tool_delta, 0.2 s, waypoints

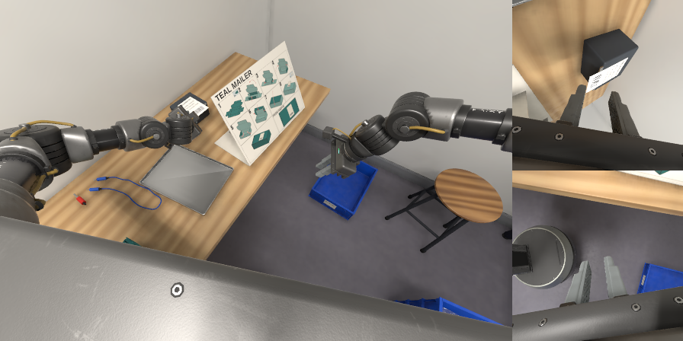R 202 592 372, -41 91 11, 18 -4 98, 21. L -249 612 616, -11 57 81, -57 -71 42, 34. Base. Camera 742, 0 85 53, 100 0 0

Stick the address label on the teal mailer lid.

R500500500 L494491529500499501500 B500500500
